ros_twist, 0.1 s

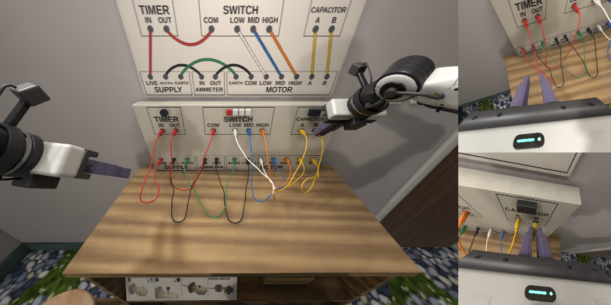R 640 -308 1079, 66 1 -75, 2 -100 0, 10. L 437 282 1067, 63 -10 -77, -16 -99 0, 27. Base. Head 1 35. Camera 157 1 1323, 82 1 -57, 2 -100 0

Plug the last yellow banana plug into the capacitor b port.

right_twist: {linear: {x: 0.000, y: 0.000, z: 0.000}, angular: {x: 0.00, y: 0.00, z: 0.00}}
right_gripper: {position: 0.000}
left_twist: {linear: {x: 0.000, y: 0.000, z: 0.000}, angular: {x: 0.00, y: 0.00, z: 0.00}}
left_gripper: {position: 0.027}
cmd_vel: {linear: {x: 0.000, y: 0.000}, angular: {z: 0.00}}
head: {pan: 0.00, tilt: 0.00}
